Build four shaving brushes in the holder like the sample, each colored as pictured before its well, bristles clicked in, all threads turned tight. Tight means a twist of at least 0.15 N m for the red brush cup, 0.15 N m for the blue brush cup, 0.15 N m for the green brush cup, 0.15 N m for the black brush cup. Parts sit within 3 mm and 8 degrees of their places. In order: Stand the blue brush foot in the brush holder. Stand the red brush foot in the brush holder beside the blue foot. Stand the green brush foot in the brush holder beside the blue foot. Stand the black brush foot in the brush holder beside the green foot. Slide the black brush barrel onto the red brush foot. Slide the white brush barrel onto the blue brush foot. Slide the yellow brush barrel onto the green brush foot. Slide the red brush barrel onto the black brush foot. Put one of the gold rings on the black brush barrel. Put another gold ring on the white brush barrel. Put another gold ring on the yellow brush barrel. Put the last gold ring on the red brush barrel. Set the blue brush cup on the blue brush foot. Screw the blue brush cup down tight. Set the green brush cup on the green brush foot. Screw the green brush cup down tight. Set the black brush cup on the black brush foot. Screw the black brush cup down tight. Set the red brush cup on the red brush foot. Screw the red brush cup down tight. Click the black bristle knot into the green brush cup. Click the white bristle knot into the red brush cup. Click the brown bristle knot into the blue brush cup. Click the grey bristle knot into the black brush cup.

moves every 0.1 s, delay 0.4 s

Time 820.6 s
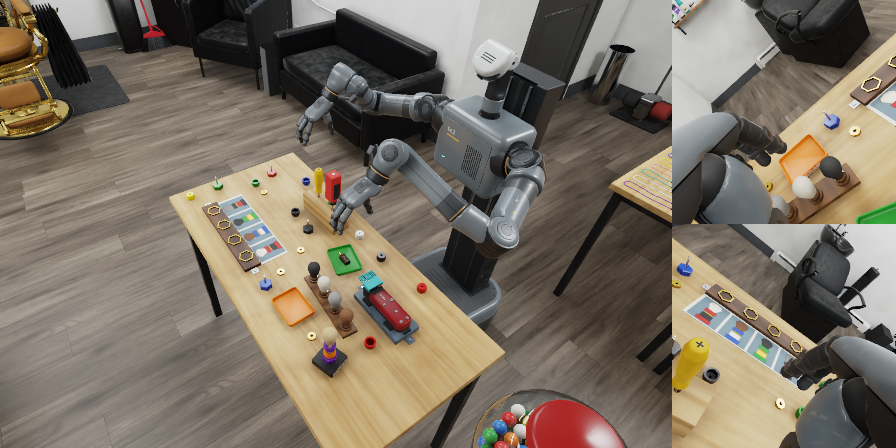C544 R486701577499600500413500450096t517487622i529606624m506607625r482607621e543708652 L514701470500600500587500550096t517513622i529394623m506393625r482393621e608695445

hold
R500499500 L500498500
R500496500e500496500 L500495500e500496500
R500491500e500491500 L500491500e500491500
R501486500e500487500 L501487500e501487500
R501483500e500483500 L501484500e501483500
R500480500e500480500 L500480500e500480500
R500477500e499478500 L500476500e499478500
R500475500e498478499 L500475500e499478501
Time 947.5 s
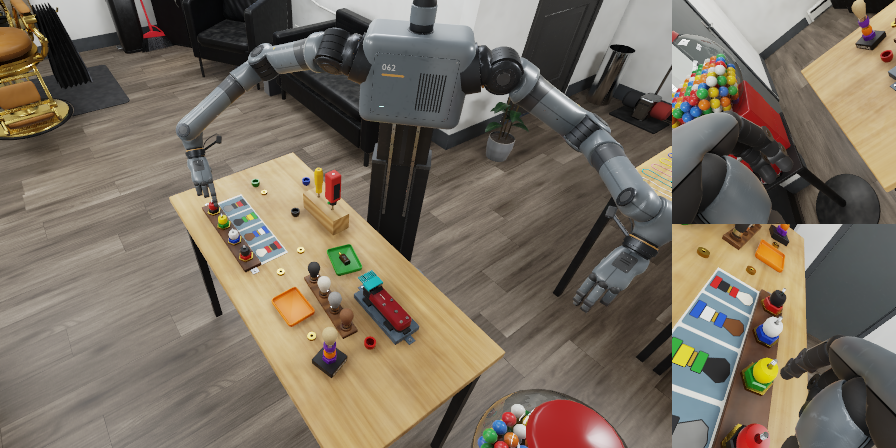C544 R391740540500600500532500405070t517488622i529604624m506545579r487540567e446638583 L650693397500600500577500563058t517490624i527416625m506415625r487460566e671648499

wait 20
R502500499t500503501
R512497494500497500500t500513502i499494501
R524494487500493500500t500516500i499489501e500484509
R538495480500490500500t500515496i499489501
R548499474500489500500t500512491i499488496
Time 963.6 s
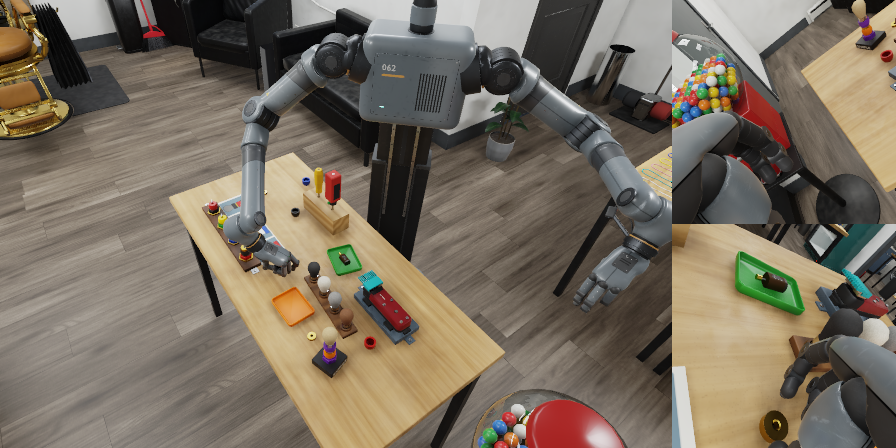C544 R458761469500600500598500481022t517520608i526573609m506544575r487540566e445661541 L650693397500600500577500563058t517490624i527416625m506415625r487460566e671648499

R499504500
R500504500
R500504500
R500500500
hold
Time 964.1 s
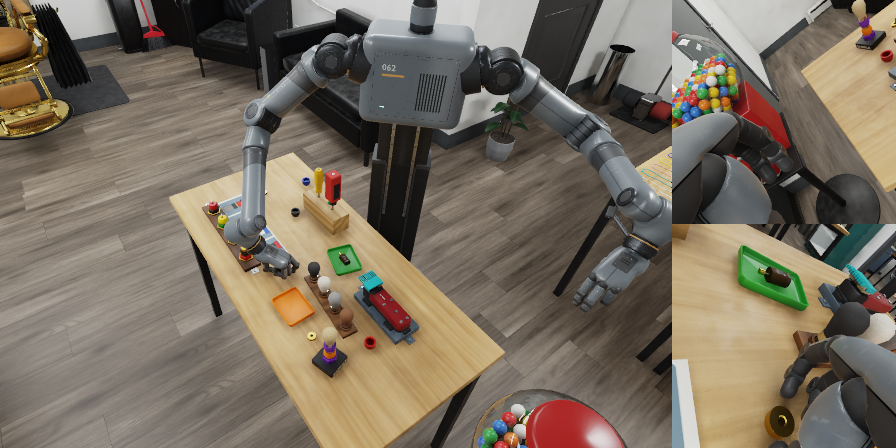C544 R458763469500600500598500481022t517520608i526573609m506544575r487540566e446663540 L650693397500600500577500563058t517490624i527416625m506415625r487460566e671648499

R500500500
hold
hold
hold
Rt500501500i500499500
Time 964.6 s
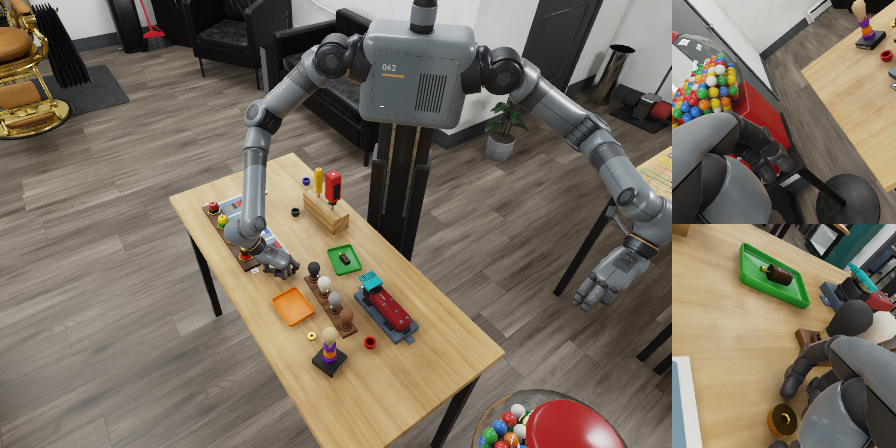C544 R458764469500600500598500481022t517520608i526573609m506544575r487540566e446663539 L650693397500600500577500563058t517490624i527416625m506415625r487460566e671648499

Rt500505500i499495500
R500501500
Ri499495500
Rt500502500i499495500
R500501500i499495500
Rt500502500i499495500
Rt500503500i499495500
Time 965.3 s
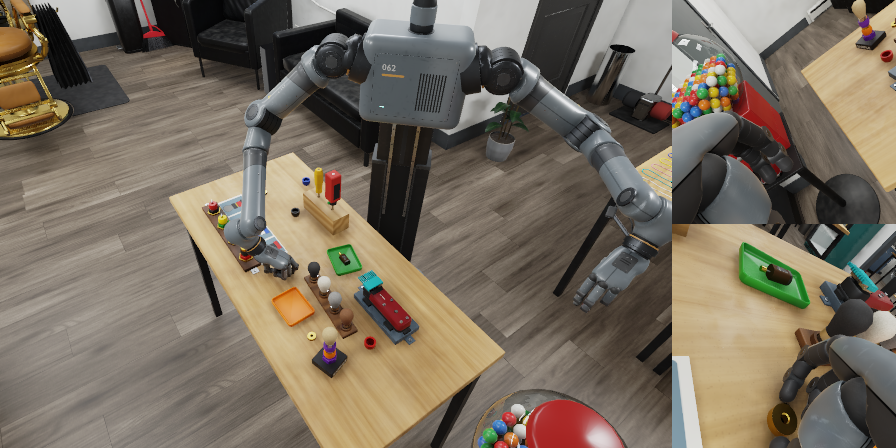C544 R458764469500600500598500481017t517523608i526569609m506544575r487540566e446663539 L650693397500600500577500563058t517490624i527416625m506415625r487460566e671648499

Rt500504500i499495500
Rt500500499i500499499
Rt501502499i500497498m500500498r500500498
Rt501503499m500500497r500500497
Rt501504499
Ri500496498m500500497r500500497
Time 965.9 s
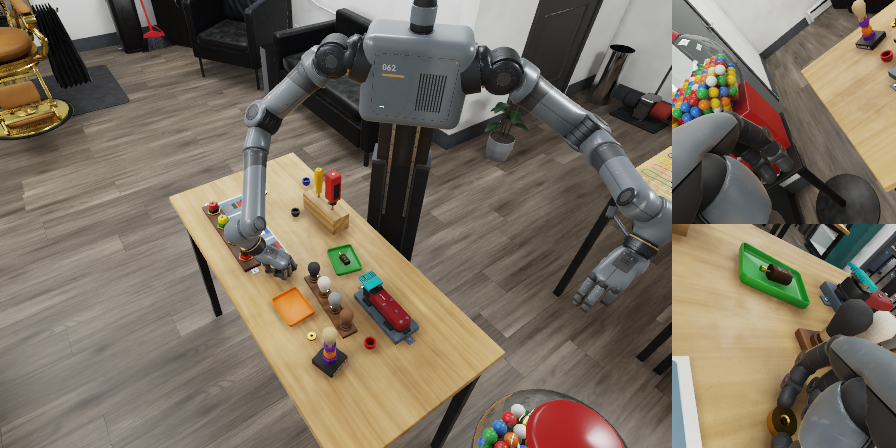C544 R458764469500600500598500481010t517526608i525562609m506544575r487540566e446663539 L650693397500600500577500563058t517490624i527416625m506415625r487460566e671648499

Rt500502499m500500497r500500497
Rm500500497
Rm500500497r500500497
hold
Rm500500497r500501498
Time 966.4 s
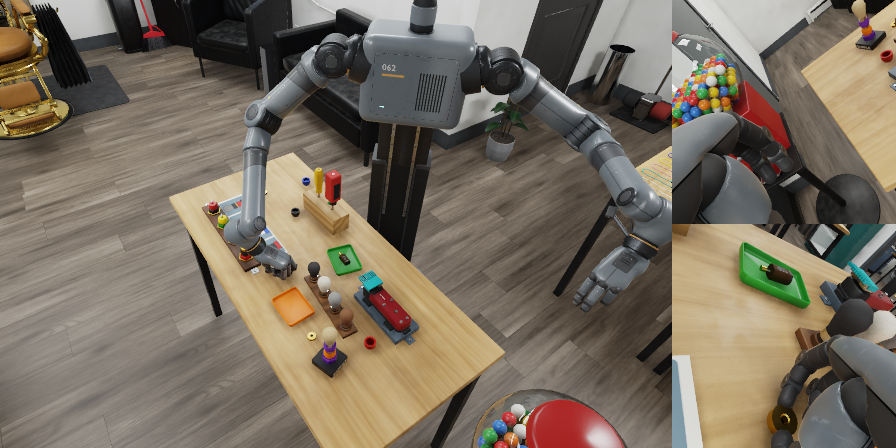C544 R458764469500600500598500481009t518527607i525562609m506544572r487540564e446663539 L650693397500600500577500563058t517490624i527416625m506415625r487460566e671648499

hold
R500491501501503500500
R500477501501507500500m500501499r500501499
R496462503500513500500
R491451507500519500500
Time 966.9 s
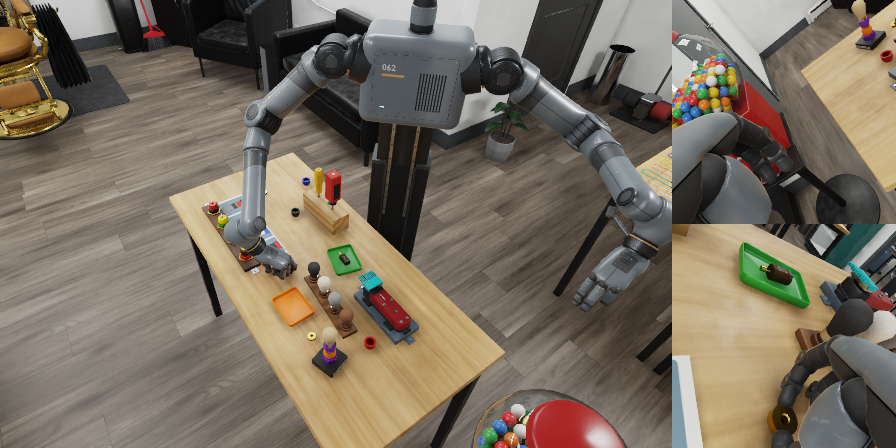C544 R458764469500600500598500481009t517528607i525562609m506544566r487541559e446663539 L650693397500600500577500563058t517490624i527416625m506415625r487460566e671648499

R482452514500522500500
R472460522500523500500
R462475529500524500500
R456489534500525500500
R453498537500525500500
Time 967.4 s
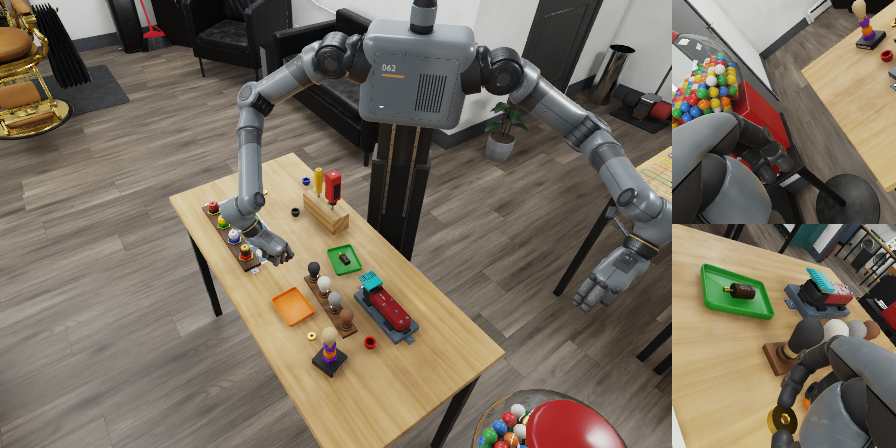C544 R456747471500600500591500459009t517528607i525562609m506545565r487542558e440654550 L650693397500600500577500563058t517490624i527416625m506415625r487460566e672648499

R452500537500525500500e506483527
R453502536500524500500e507488523
R455505534500523500500e509496519
R465511527500519501500
R477517518501514501500
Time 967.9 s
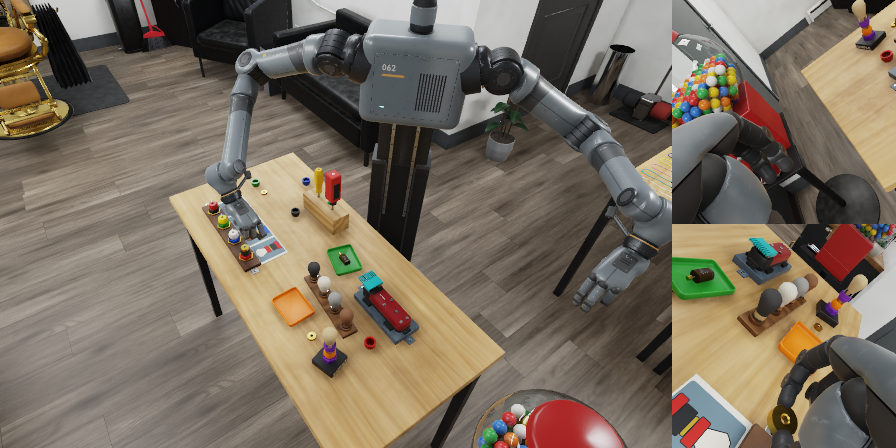C544 R437738486500600500568500426009t517528607i525562609m506545565r487542558e438637570 L650693397500600500577500563058t517490624i527416625m506415625r487460566e671648499

R489514509500508500500
R497506503500504500500
hold
hold
R500500500
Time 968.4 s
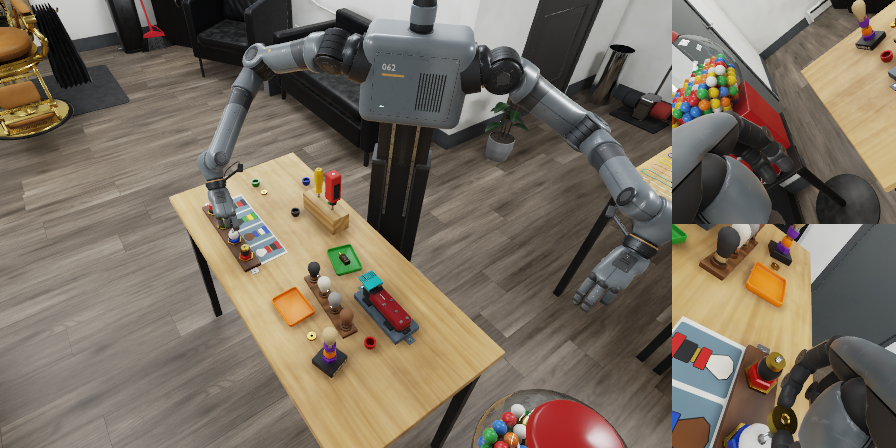C544 R416743502500600501534500406009t517528607i525562609m506545565r487542558e442636579 L650693397500600500577500563058t517490624i527416625m506415625r487460566e671648499

hold
hold
R500502499
R500503499
R499504499
R499505499
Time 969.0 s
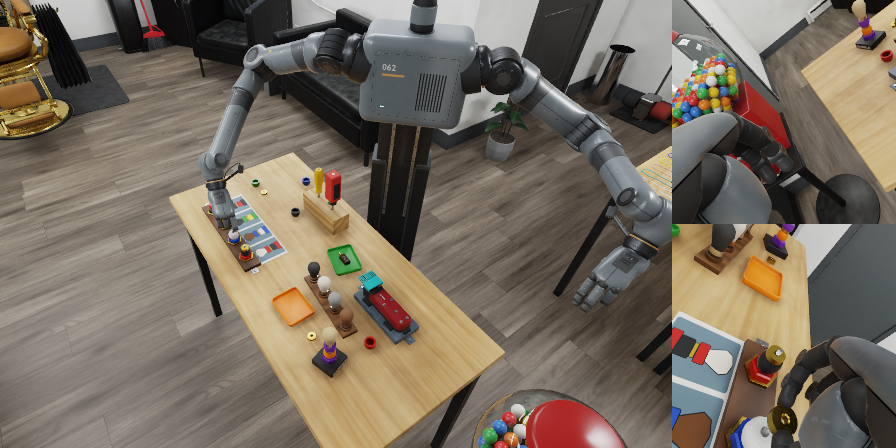C544 R415744503500600500532500405009t517528607i525562609m506545565r487542558e443637579 L650693397500600500577500563058t517490624i527416625m506415625r487460566e671648499

R499505499
R500504500
R500504501
R500505501
R500505500
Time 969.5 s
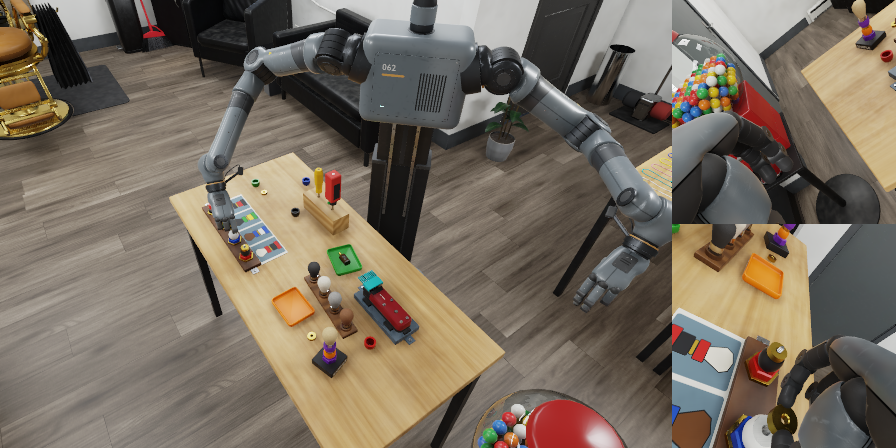C544 R415746502500600501532500405009t517528607i525562609m506545565r487542558e443639578 L650693397500600500577500563058t517490624i527416625m506415625r487460566e671648499

R500504499
R500504500
R500504500
R500505500
R500504500
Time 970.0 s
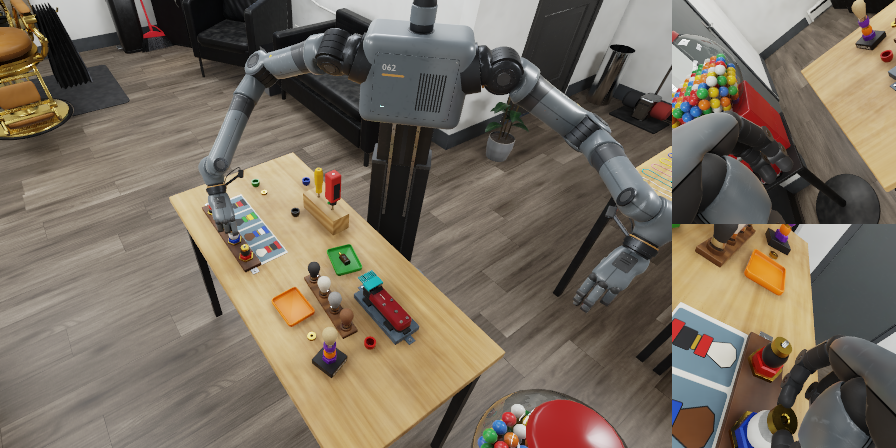C544 R415748502500600500532500405009t517528607i525562609m506545565r487542558e444642577 L650693397500600500577500563058t517490624i527416625m506415625r487460566e671648499

R500504500
R500504500
R500500500
hold
hold
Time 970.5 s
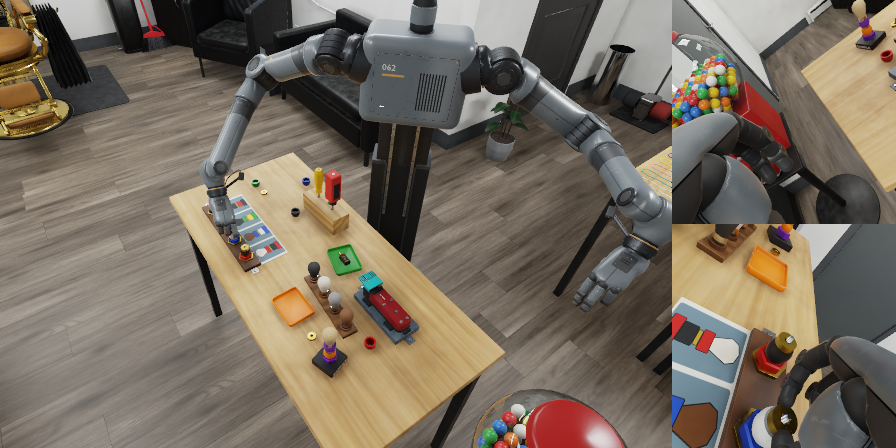C544 R415751502500600500532500405009t517528607i525562609m506545565r487542558e444644577 L650693397500600500577500563058t517490624i527416625m506415625r487460566e671648499

hold
hold
hold
hold
Rt500501500i500498499
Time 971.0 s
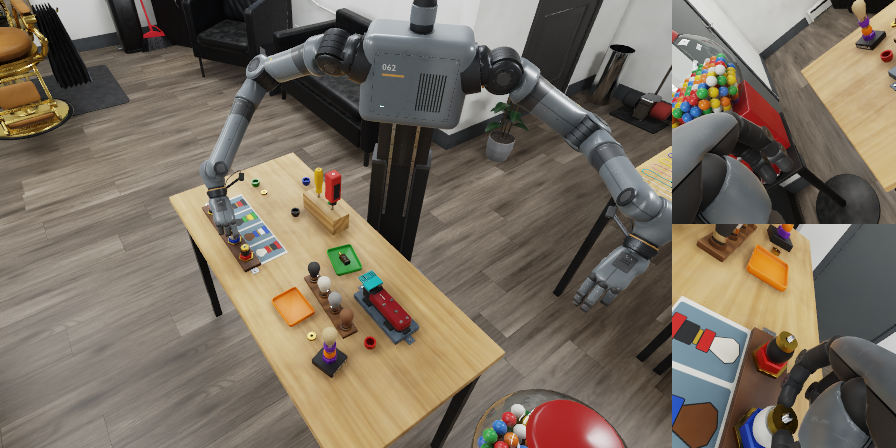C544 R415751502500600500532500405009t517528607i525562609m506545565r487542558e444644576 L650693397500600500577500563058t517490624i527416625m506415625r487460566e671648499

R500500500500499501500t500499500i500501500
hold
R500498500t500498500i500502500
R500486499500501500500t500497500i500502500
R501474494499503500500t500496500i500503500
R504471477499506499500t500493501i501508500m500499504r500499504
R507475459500508499500t500495500m500500506r500499505
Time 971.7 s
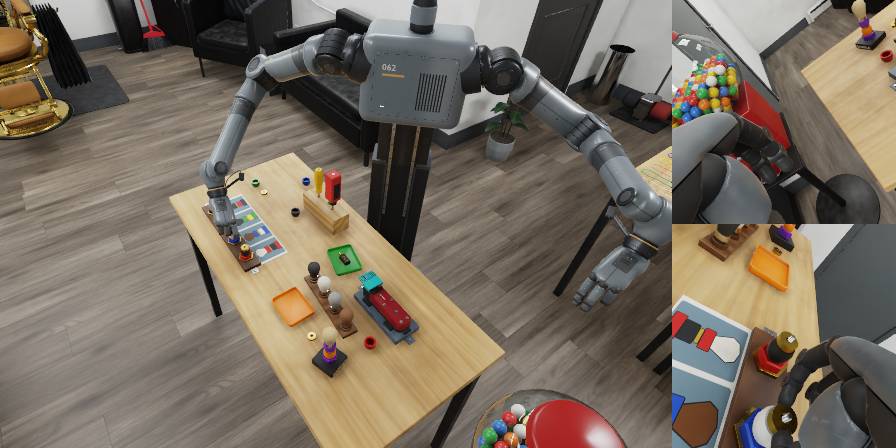C544 R415751502499600500533501405010t517527607i525563609m506545565r487542558e444644577 L650693397500600500577500563058t517490624i527416625m506415625r487460566e671648499

R508484446500509500500m500500506r500499506
R508493441500509500500m500500506r500499505
R509498441500510499500
R512499442500510500500r500500502
R516499442499510500500m500500501r500500501
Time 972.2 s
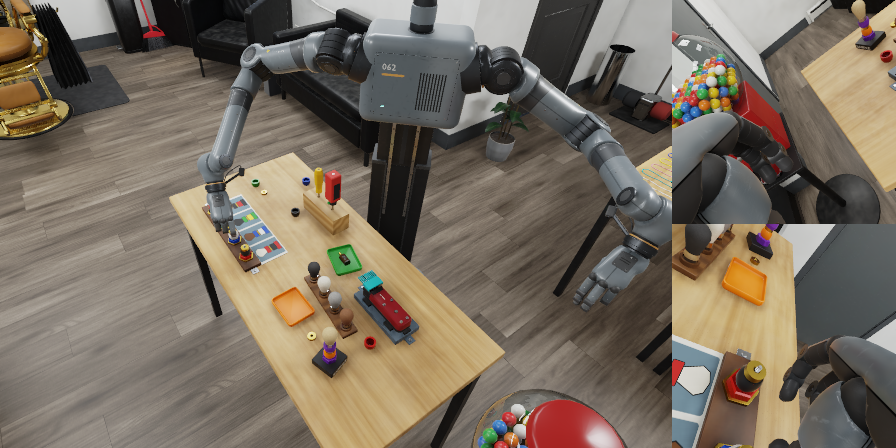C544 R416740493500600500525500403021t517520608i526571609m506544568r487541561e440635575 L650693398500600500577500563058t517490624i527416625m506415625r487460566e671648499

R520499442499510500500
R524500444499510500500
R528501447500510500500
R534501451500510500500
R540501456500510500500
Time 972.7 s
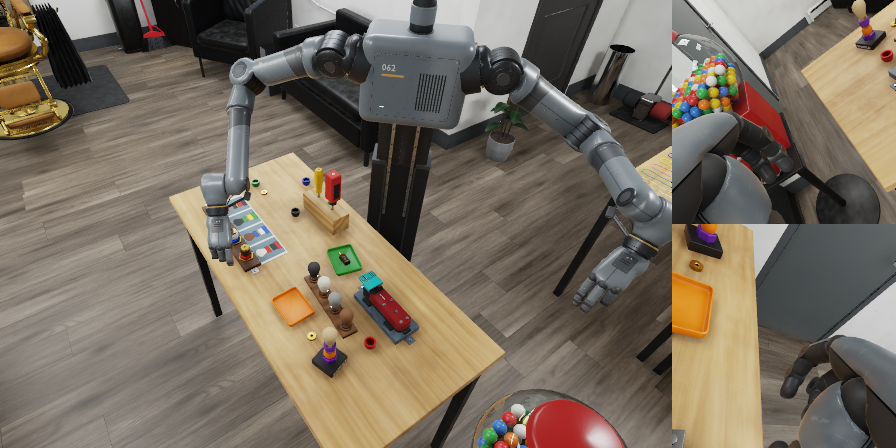C544 R422737461500600500508500400023t517519607i526573609m506544574r487540566e436642559 L649693397500600500577500563058t517490624i527416625m506415625r487460566e671648499

R547501464500509501500
R551500470499509501500
R554502474499510500500
R554505476500510500500
R554511477500509501500
